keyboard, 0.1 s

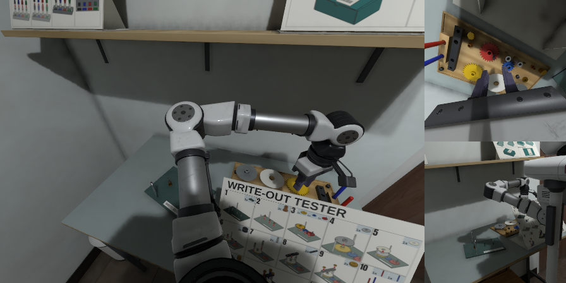R 297 412 286, 0 100 1, -93 0 -36, 30. Base. Camera 1474, 0 62 78, 100 0 0

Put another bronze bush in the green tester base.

> d21 f4 s5 q1
